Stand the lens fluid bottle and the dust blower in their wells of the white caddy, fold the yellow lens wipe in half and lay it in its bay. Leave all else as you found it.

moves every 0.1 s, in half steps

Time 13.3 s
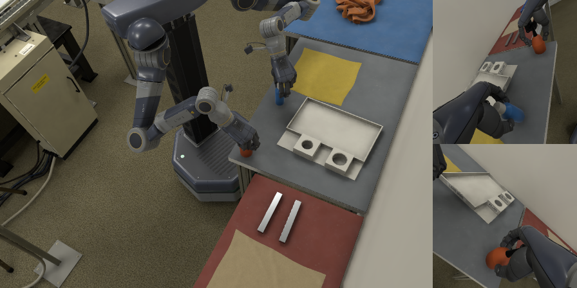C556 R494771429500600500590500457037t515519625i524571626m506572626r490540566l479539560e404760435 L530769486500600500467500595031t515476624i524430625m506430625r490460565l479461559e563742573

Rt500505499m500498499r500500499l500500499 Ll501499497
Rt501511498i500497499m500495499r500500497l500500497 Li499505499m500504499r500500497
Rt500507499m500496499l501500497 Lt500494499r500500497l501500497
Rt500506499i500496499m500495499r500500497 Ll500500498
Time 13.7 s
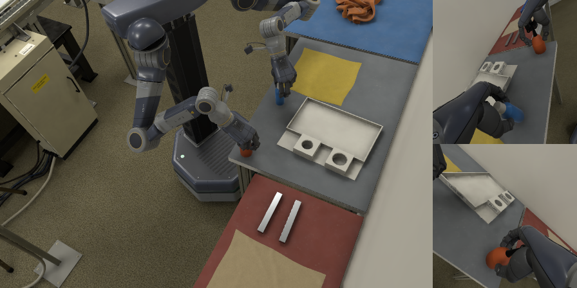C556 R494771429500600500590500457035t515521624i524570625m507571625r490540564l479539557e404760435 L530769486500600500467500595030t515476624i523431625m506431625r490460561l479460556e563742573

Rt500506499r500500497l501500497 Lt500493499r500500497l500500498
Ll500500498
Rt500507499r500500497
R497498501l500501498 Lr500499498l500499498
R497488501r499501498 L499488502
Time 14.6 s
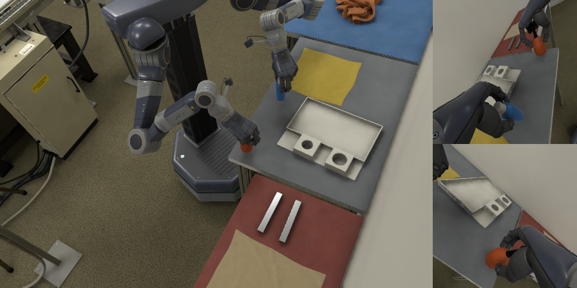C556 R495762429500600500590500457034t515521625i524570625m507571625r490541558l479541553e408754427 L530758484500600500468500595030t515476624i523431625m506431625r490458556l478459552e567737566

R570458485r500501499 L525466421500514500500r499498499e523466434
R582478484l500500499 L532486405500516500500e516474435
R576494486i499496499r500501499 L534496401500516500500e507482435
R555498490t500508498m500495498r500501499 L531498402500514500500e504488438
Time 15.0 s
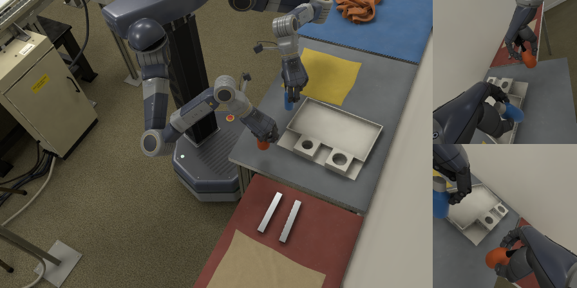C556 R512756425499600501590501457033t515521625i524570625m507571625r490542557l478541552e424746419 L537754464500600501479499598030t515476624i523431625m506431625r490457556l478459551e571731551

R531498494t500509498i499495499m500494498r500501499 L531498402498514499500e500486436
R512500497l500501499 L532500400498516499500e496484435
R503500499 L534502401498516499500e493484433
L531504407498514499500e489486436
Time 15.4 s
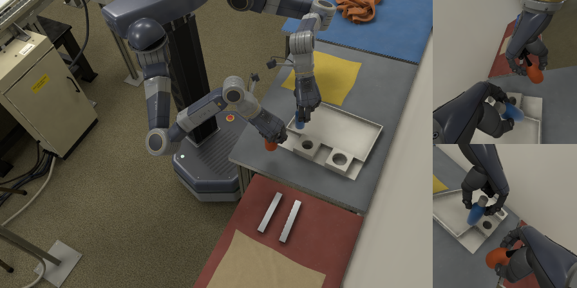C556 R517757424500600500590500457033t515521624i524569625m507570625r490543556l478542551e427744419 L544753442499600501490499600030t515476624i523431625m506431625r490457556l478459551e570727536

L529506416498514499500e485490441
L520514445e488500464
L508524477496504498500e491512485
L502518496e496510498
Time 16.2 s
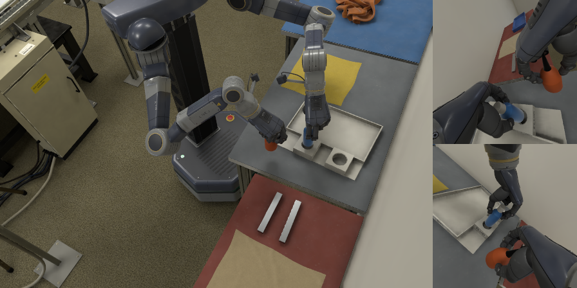C556 R516757424500600500590500457033t515522624i524569625m507570625r490543556l478542551e427745419 L549757428500600500498500600030t515476624i523431625m506431625r490457556l478459551e568727528

L499506502
L498514504
L498520504
L499524502
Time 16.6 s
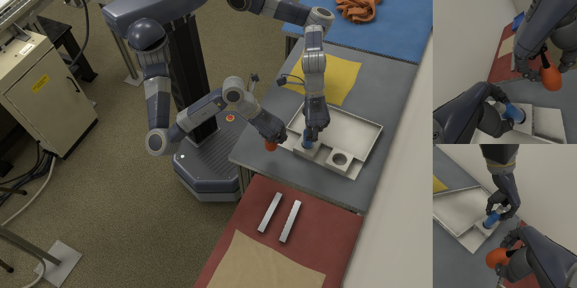C556 R516757424500600500590500457033t515522624i524569625m507570625r490543556l478542551e427745419 L549760428500600500498500600030t515476624i523431625m506431625r490457556l478459551e567728528

L499526502
L499526502
L499522502
L499516502
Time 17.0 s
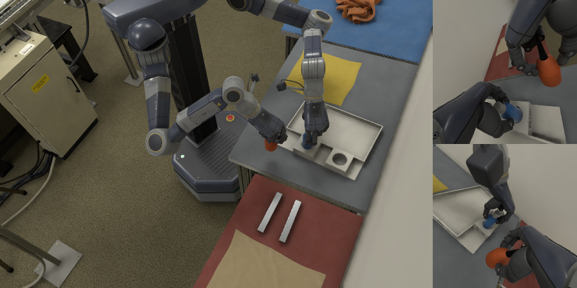C556 R516757424500600500590500457032t515522624i524569625m507570625r490543556l478542551e427745419 L549766428500600500498500600030t515476624i523431625m506431625r490457556l478459551e566732529

L499510502
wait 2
R499498502 Lt500494499i500503500
Lt500498500i500501500m500501500
Lt500501500i500499500m500499500
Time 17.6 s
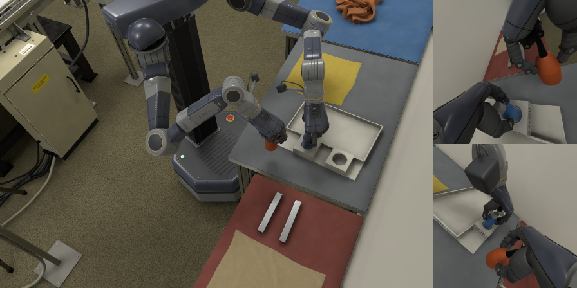C556 R516756424500600500590500457032t515522624i523569625m507570625r490543556l478542551e427745419 L549768428500600500498500600031t515476624i524430625m506430625r490457556l478459551e566732529

Lt500502500i500498500m500498500
Lt500503500i500497500m500497500
Lt500504500i500496500m500496500
Lt500506500i500495500m500494500r500501502l500501503
Lr500502506
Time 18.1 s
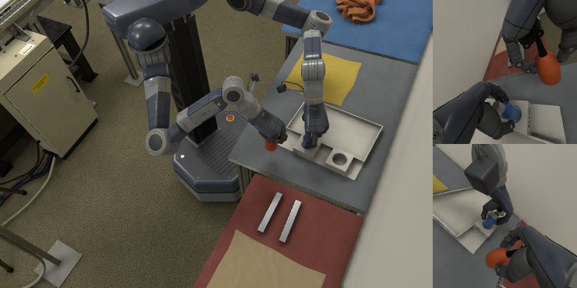C556 R516756424500600500590500457032t515522624i524569625m507570625r490543556l478542551e427745419 L549768429500600500498500600040t515481624i524425625m506426625r490457556l478459552e566733529

Lr500502504l501503504
Li500499500r501503504l501501504
Lt500501500i500498500m500499500r500502504l501501504
L499488502l500499503
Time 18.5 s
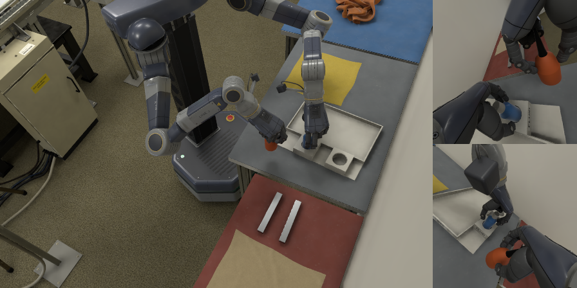C556 R516756424500600500590500457032t515522624i523569625m507570625r490543556l478542551e427744419 L549768428500600500498500600046t514484624i524423625m506423625r490461562l478461557e566733529

L499476502t500503500i500497500m500497500r500500502l500500502
R499488502 L499456502r500499502
R499474502 L499438502t501503500i500497500m500497500e509462489
R499452502 L504430506t501504500i500496500m500497500
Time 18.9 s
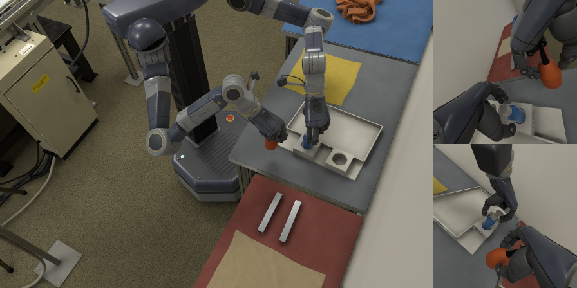C556 R517754424500600500590500457032t515522624i523569625m507570625r490543556l478542551e428743418 L549759428500600500498500600051t515486624i524420625m506420625r490460565l478461559e567728528

R506434501 L514430513500502500500i500497500
R536436494 L539450531502506501500i500498500m500498500
R565452487i500497500m499495499e560446488 L564474548502510501500
R586474484e565454496 L577488559500510500500
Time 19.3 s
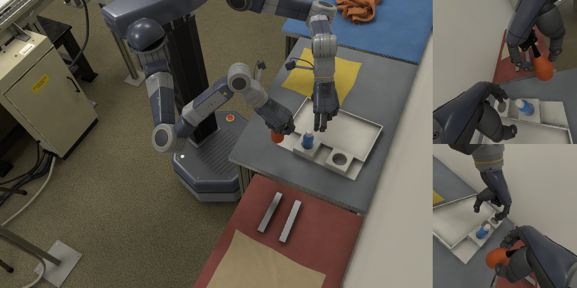C556 R524741422500600500590500457033t515522624i524569625m507570625r490543556l478542551e438733414 L557748434500600500502500600057t515489624i524417625m506417625r490460565l478461559e570723533

R593490483e567464506 L578494561500510500500t500501500i500499500m500499500
R594498481 L576494560500512500500
R592500480 L577494559500512500500e506500544
R593500478 L577494559500512500500e506494540
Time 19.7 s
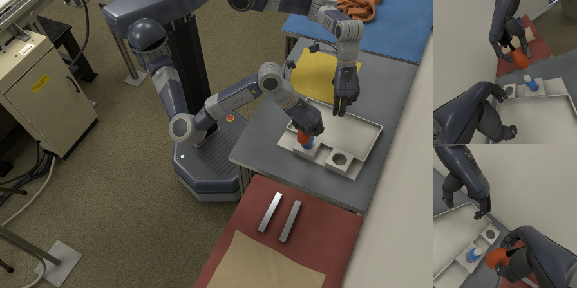C556 R545740418499600501590501457033t515522624i524569626m506570625r490543556l478542551e453725417 L575747448500600500510500599058t515490624i524416625m506416625r490460565l478461559e572724544

R595500479 L575494558500510500500m500499500
R595500479 L570496554500510500500
R590504479 L560496547501510498500
R571528484 L542496534501506498500
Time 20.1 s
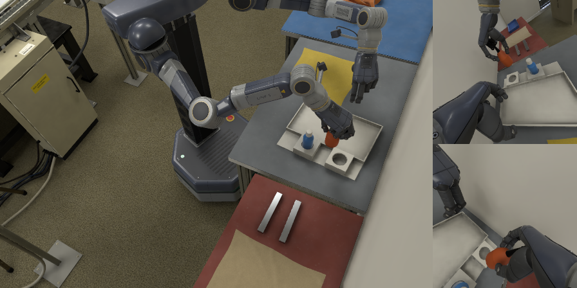C556 R567741413499600501590501457033t515522624i524569626m506570625r490543556l478542551e469717426 L591746459500600500518500598059t515490624i524416625m506416625r490460565l478461559e573724551

R547558488 L525496522500504500500
R521576492 L508496510
R504578495
R496560498 L496498498
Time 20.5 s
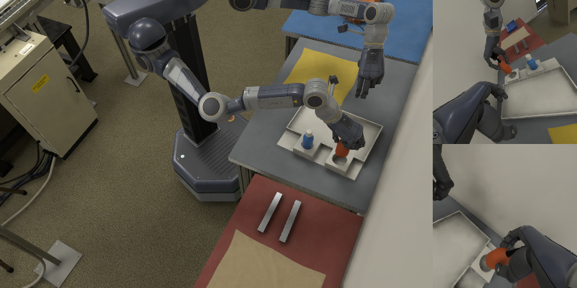C556 R574753412499600501590501457033t515522624i524569626m506570625r490543556l478542551e474721431 L594746462499600500520501598059t515490624i524416625m506416625r490460565l478461559e573724552

R496536500t499509498i500496499e494514499
R496516500
hold
hold
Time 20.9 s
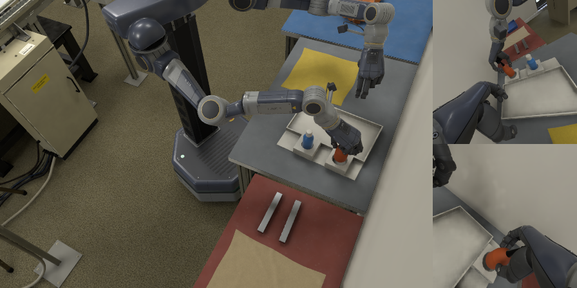C556 R574760411500600500590500457032t514522624i524569625m506570625r490543556l478542551e473723430 L594746462499600500520500598059t515490624i524416625m506416625r490460565l478461559e573724552

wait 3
L496498500
hold
hold
R495504502
R495512502
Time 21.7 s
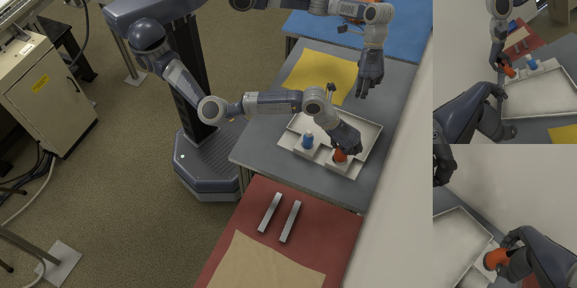C556 R573761412500600500590500457032t514522624i524569625m506570625r490543556l478542551e472724430 L594746462500600500520500598059t515490624i524416625m506416625r490460565l478461559e573724552

R497520501
R497524501t501509499
R497526501
R496526500
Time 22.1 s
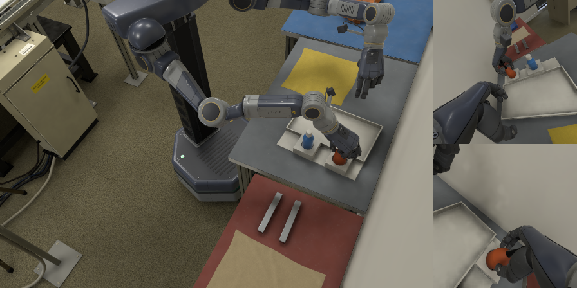C556 R574767411500600500590500457032t514522624i524569625m506570625r490543556l478542551e472726431 L594746462499600500520500598059t515490624i524416625m506416625r490460565l478461559e573724552

R496520500
R496516500
hold
R497500501
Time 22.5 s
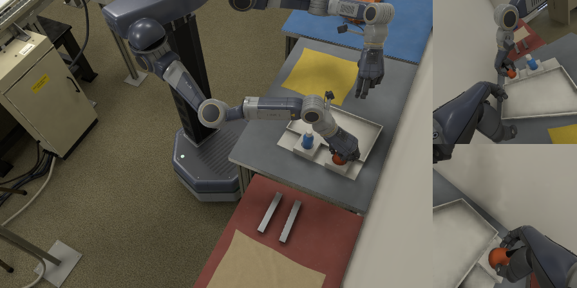C556 R573770411500600500590500457032t514522624i524569625m506570625r490543556l478542551e472728431 L594746462499600500520500598059t515490624i524416625m506416625r490460565l478461559e573724552

R497498501
hold
Rt501507499m500496499
Rt500502500i500499500m500499500
Rt500499500i500501500m500501500
Rt500498500i500502500m500502500
Rt500497500i500504500m500503500
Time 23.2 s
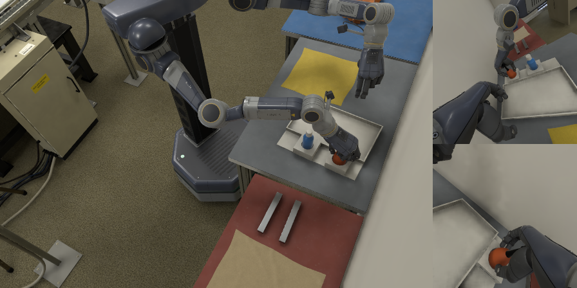C556 R573770412500600500590500457036t515520625i524570625m506571626r490543556l478542551e472728431 L594746462500600500520500598059t515490624i524416625m506416625r490460565l478461559e573724552

Rt500496500i500505500m500504500
Rt500492500i500510500m500509500r500498503l501498502
Rt500494500r500497504l500499503
Rr500498507l500499504
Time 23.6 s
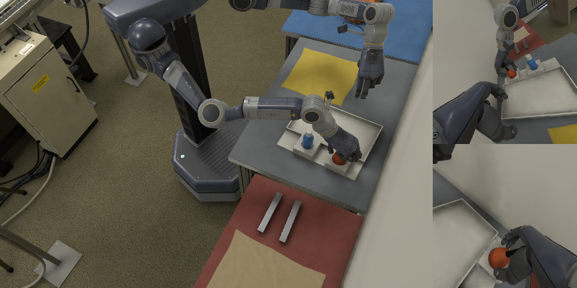C556 R573770412500600500590500457051t514513625i524579626m506580626r490541559l478541553e472728431 L594746462499600500520500598059t515490624i524416625m506416625r490460565l478461559e573724552

Rl500499503
Rr500500504l501498504
Rr500500502
R497496501i499501500m500501500r500500502l501500504
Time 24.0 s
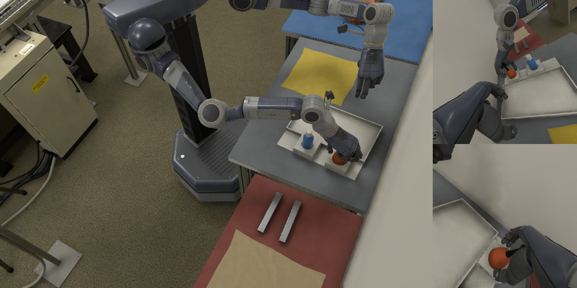C556 R573770412500600500590500457054t514512625i524581625m506581626r490540564l478539557e472728431 L594746462499600500520500598059t515490624i524416625m506416625r490460565l478461559e573724552

R497486501l501500502
R497470501t501499500i500502500m500502500r500500501
R496444500
R495422502500498500500t500498500i500502500m500502500
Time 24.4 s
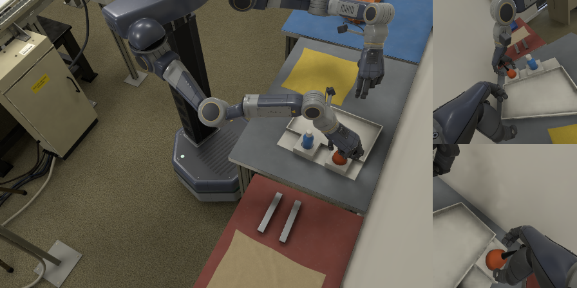C556 R573764411500600500590500457056t515511625i524582625m506583626r490540566l479539559e472725430 L594746462499600500520500598059t515490624i524416625m506416625r490460565l478461559e573724552

R495406506500496500500
R494406519500494500500e511448494
R490436552500482500500e502476495
R485472583500470500500e492506494
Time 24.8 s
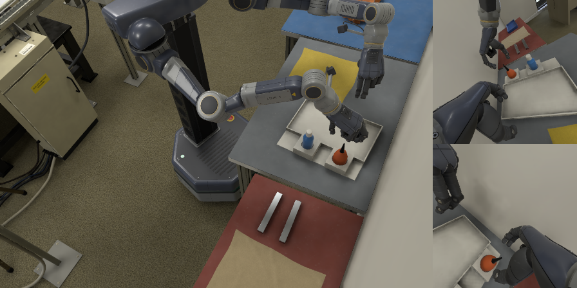C556 R573745417500600500593500464059t515510625i523584625m506584626r490540566l479539559e473717429 L594746462499600500520500598059t515490624i524416625m506416625r490460565l478461559e573724552

R483496597500466500500
R482500599500466500500 L497498501
R481502601502464501500 L499498513501502498500
R481502601502464501500 L499498530501506498500
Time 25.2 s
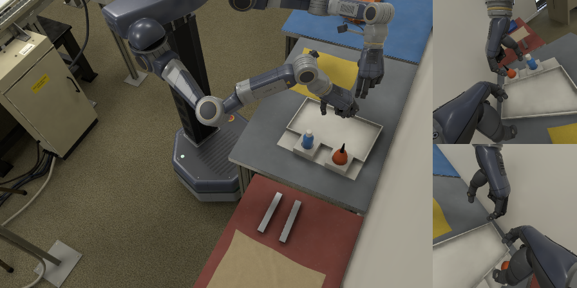C556 R569745439500600500599500490059t515510625i523584625m506584626r490540566l479539559e471722429 L594746463500600500521500598059t515490624i524416625m506416625r490460565l478461559e573724552

R483502602500464500500 L503500556500510500500e496508538
R483500602500464500500 L507502582499514502500e495510550
R483500602502464501500 L509504598500516500500e491512559
R481502601502464501500 L511504603500518500500e486514560
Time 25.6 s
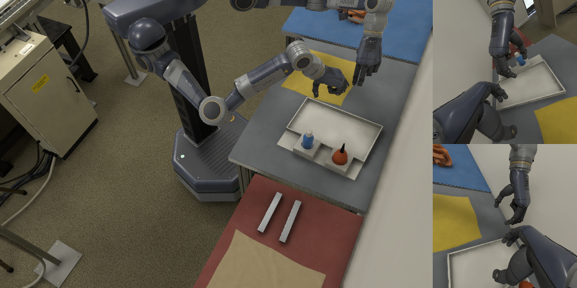C556 R566746462500600500598500518059t515510625i523584625m506584626r490540566l479539559e474726432 L596746480500600500530500595059t515490624i524416625m506416625r490460565l478461559e571726564

R482502599501464498500 L511510603500518500500e484514556
R482502599501464498500 L509522598500518500500e482518551
R482502599502464501500 L506548579499514502500e477530540
R482500599500464500500 L505574557501510503500e476536529
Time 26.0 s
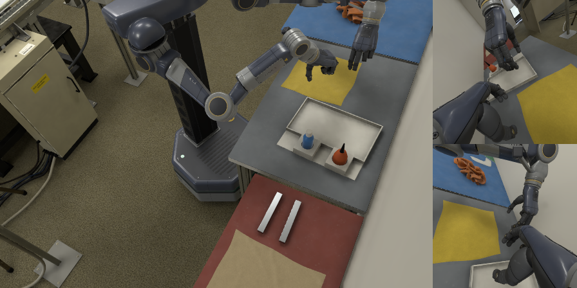C556 R563746484500600500590500544059t515510625i523584625m506584626r490540566l479539559e478727437 L599753501500600499542501591059t515490624i524416625m506416625r490460565l478461559e567732576

R482500599500466500500 L503586532502506501500
R482502599502466501500 L500584511
R483502597503464499500e528492539 L496564500
R482502599501464498500e529492544 L496538500
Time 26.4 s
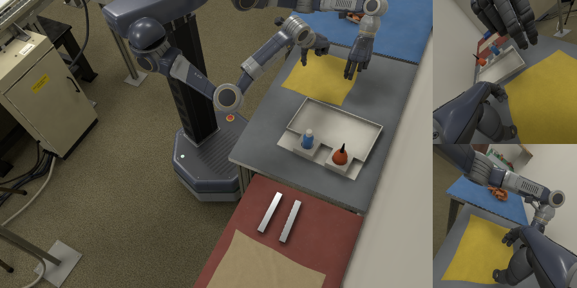C556 R559747506500600501574500567059t515510625i523584625m506584626r490540566l479539559e484727446 L599770505499600499545501590059t515490624i524416625m506416625r490460565l478461559e562740578

R482508599501466498500e529498553 L497516501
R483522596500466500500e521506551
R486552575500474500500
R489578550500482500500
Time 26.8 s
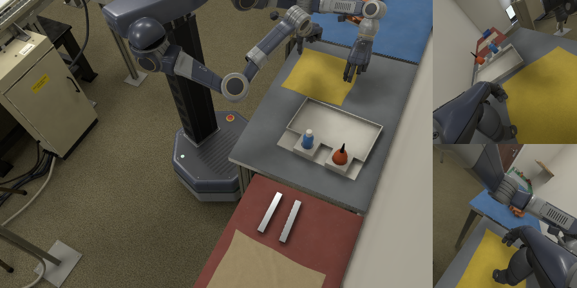C556 R556753527500600500556500583059t515510625i523584625m506584626r490540566l479539559e489728456 L599773505499600499544501590059t515490624i524416625m506416625r490460565l478461559e561741578

R493584525503490499500
R496580509
R496560498
R496536498
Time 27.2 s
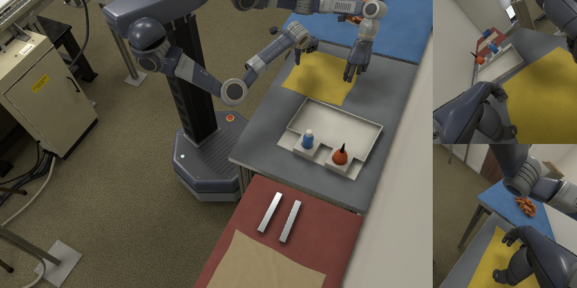C556 R556769530500600501552499586059t515510625i523584625m506584626r490540566l479539559e486737459 L599773505499600499544501590059t515490624i524416625m506416625r490460565l478461559e561741578

R498516499
hold
hold
hold
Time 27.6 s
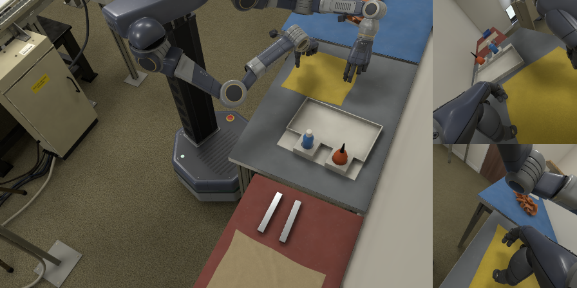C556 R556773530500600501552499585059t515510625i523584625m506584626r490540566l479539559e485739459 L599773505499600499544501590059t515490624i524416625m506416625r490460565l478461559e561741578

R494508499 L495510498
R492522499e495506496 L493524497
R492534499 L492534499
R494538499 L496538500
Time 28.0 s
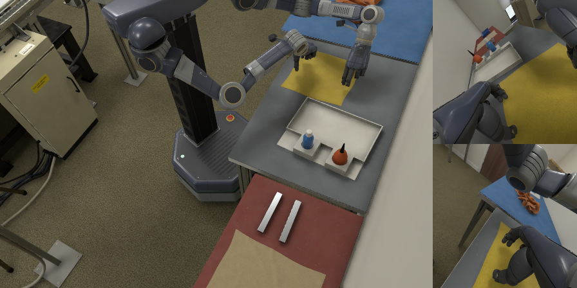C556 R555778529500600501552499585059t515510625i523584625m506584626r490540566l479539559e484740458 L599779504499600499544501590059t515490624i524416625m506416625r490460565l478461559e560743577

R496534500 L496532500
R496524500 L496522500
L497510501
R498502499
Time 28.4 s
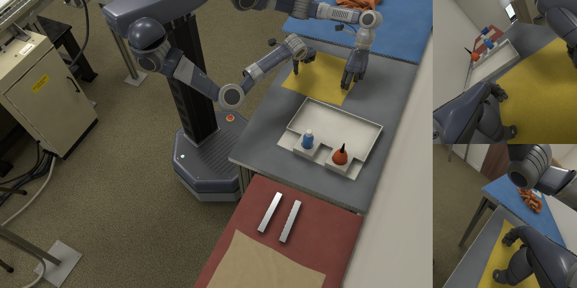C556 R555782530500600501552499585059t514510625i523584625m506584626r490540566l479539559e483743459 L598783504499600499544501590059t515490624i524416625m506415625r490460565l478461559e559746577

hold
Rt501499500 Lt500501500
Rt500504500i500496500m500495500 Lt500495500i500504500m500504500
Rt500512500i500488500m500488500 L498504499t500488500i500512500m500512500
Ri500488500m500488500 Li500512500
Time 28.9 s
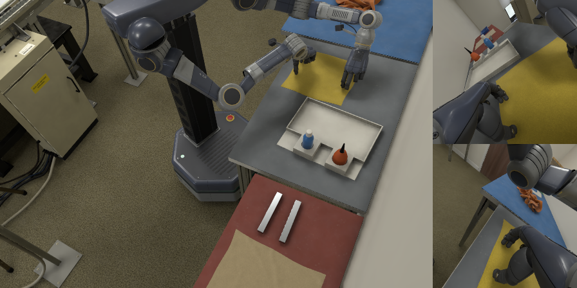C556 R555782529500600501552499585049t515512625i524576626m506577626r490540566l479539559e483743459 L598783504499600499544501590051t515488624i524423625m506421625r490460565l478461559e559746577

Rt500499500i500488500m500487500 Lt500499500i500512500m500512500
Ri500488500m500487500 L498504499500502500500t500502500i500512500m500512500
Rt501507499i500498499m500498499 Li500505500m500512500
Rt501516498i499496498m500496497r500500497l500500498 L499504502500500500500i500507500m500505500
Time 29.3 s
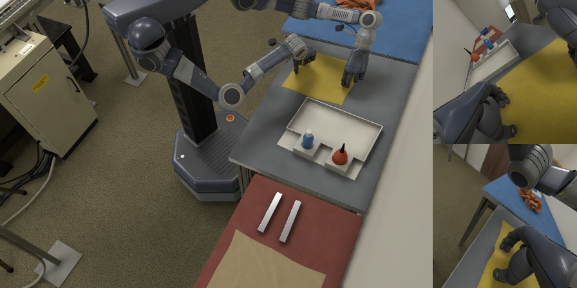C556 R555782530500600501552499585039t515512625i524565625m506567626r490540566l479539559e483743459 L598782504499600499545501589042t515489625i524431626m507432626r490460565l478461559e559746577

R496502498t502523497i499495498m500494497 Li500501499m500506500
Rt501521497r500500497l501500497 Lt500492500i499505499m500504499
R498500504t501515497i500494499m500494499r500500497 L500502504t500484499i499508498m499507498r500499498l501500498
R499498502t501509498i500494499m500494499l501501497 Lt501479497i499510497m499510496r500500497
